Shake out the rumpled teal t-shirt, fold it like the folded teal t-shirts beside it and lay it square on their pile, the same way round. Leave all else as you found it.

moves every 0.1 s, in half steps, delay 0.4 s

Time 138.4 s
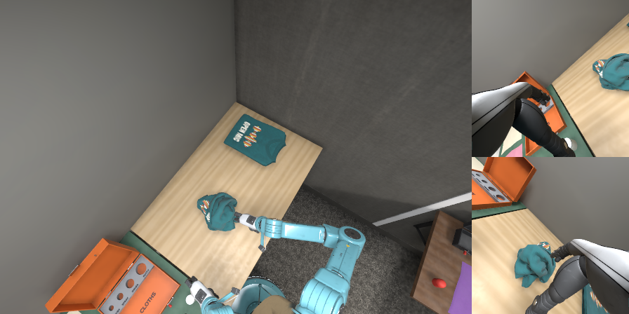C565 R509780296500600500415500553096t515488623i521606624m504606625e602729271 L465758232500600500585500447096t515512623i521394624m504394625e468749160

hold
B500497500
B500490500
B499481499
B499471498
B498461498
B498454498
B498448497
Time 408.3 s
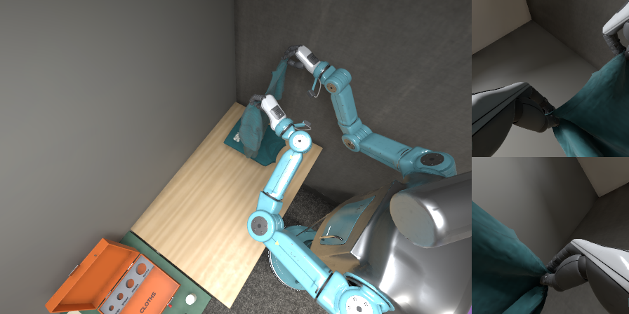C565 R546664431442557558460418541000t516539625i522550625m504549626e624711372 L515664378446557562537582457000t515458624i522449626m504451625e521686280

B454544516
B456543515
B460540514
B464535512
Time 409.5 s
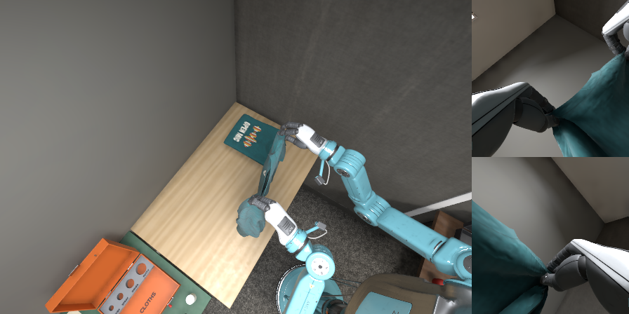C565 R536663349435557551455418535000t516539625i522550625m504549626e620711299 L512664293439557555542582462000t515458624i522448626m504451625e530686195

hold
hold
hold
hold
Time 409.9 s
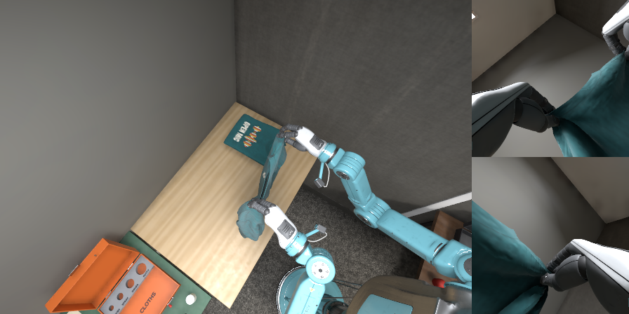C565 R536664349435557550455418536000t516539625i522550625m504549626e620711296 L512664292439557555543582462000t515458624i522448626m504451625e530686192

hold
hold
hold
hold
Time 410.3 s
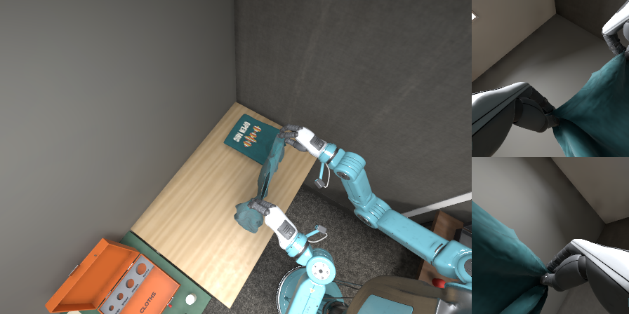C565 R536664348435557550455418535000t516539625i522550625m504549626e620711296 L512664292439557555543582462000t515458624i522448626m504451625e530686192

hold
hold
hold
hold
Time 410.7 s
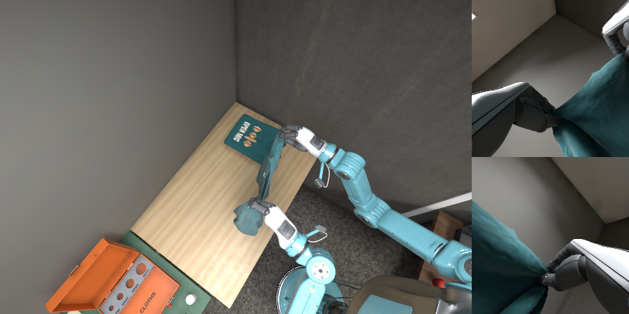C565 R536664348435557550455418535000t516539625i522550625m504549626e620711296 L512664292439557555543582462000t515458624i522448626m504451625e530686192

hold
hold
hold
hold
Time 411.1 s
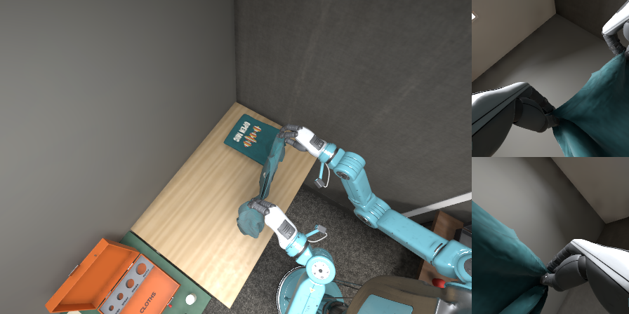C565 R536664348435557550455418535000t516539625i522550625m504549626e620711296 L512664292439557555543582462000t515458624i522448626m504451625e530686192

hold
hold
hold
hold
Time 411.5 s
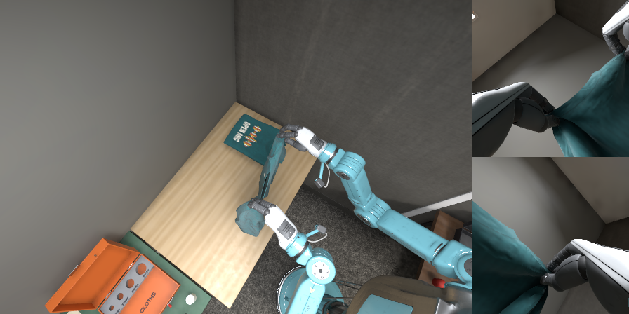C565 R536664348435557550455418535000t516539625i522550625m504549626e620711296 L512664292439557555543582462000t515458624i522448626m504451625e530686192

hold
hold
hold
hold
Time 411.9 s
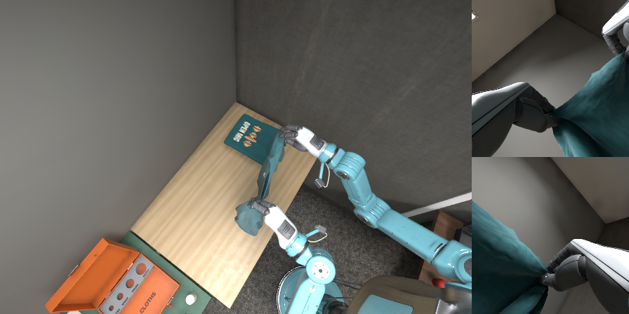C565 R536664348435557550455418535000t516539625i522550625m504549626e620711296 L512664292439557555543582462000t515458624i522448626m504451625e530686192

hold
hold
hold
hold
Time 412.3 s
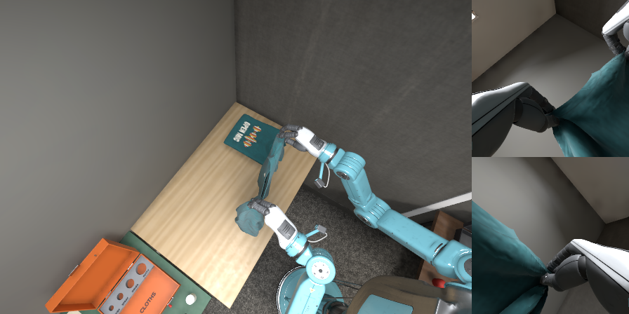C565 R536664348435557550455418535000t516539625i522550625m504549626e620711296 L512664292439557555543582462000t515458624i522448626m504451625e530686192

hold
hold
hold
hold
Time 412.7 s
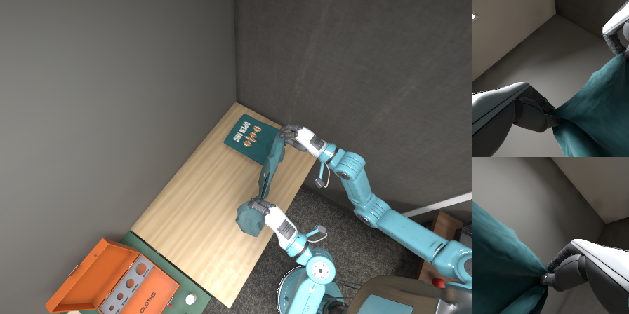C565 R536664348435557550455418535000t516539625i522550625m504549626e620711296 L512664292439557555543582462000t515458624i522448626m504451625e530686192

hold
hold
hold
hold
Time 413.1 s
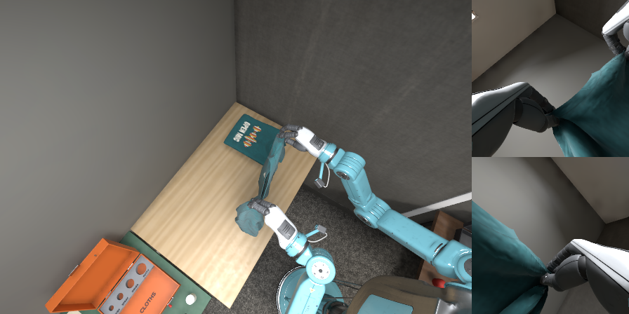C565 R536664348435557550455418535000t516539625i522550625m504549626e620711296 L512664292439557555543582462000t515458624i522448626m504451625e530686192

hold
hold
hold
hold
hold
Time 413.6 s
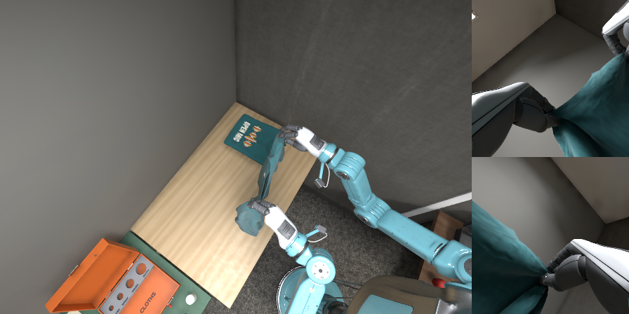C565 R536664348435557550455418535000t516539625i522550625m504549626e620711296 L512664292439557555543582462000t515458624i522448626m504451625e530686192

hold
R507502474498496496500 L503502476496502498500
R514504449496492492500 L506504452494504494500
R517502437496490492500 L507504440492504492500
R517504437494490492500 L507502440492502492500
R517504439494492490500 L509504442492502494500
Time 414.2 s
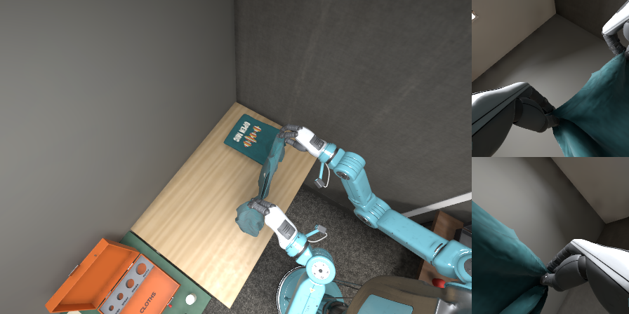C565 R536664348435558550455418536000t516539625i522550625m504549626e620711296 L512664291439557555543582461000t515458624i522448626m504451625e530686192

R517506441494490490500 L509504444492504494500
R517504439494490490500 L507504444492504494500e480500463
R517504439494490490500 L507504442492504492500
R515504439494490490500 L507504442492504492500
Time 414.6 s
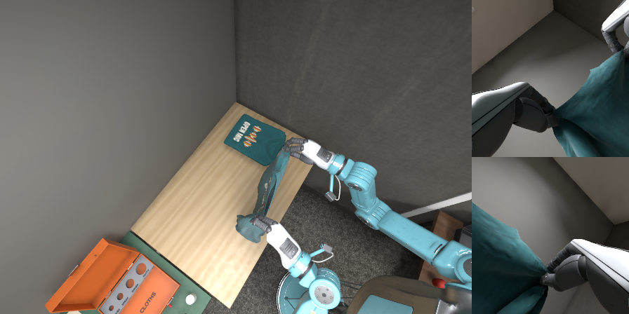C565 R540665335436563544447422535000t516539625i522550625m504549626e622713295 L514665279444563553546577456000t515458624i522448626m504451625e526689185

R515504439494490490500 L507506444492502492500
R517502439494490492500 L507504444492502492500
R517504439494490492500 L507504444490504494500
R517504439496492490500 L507504444490504494500
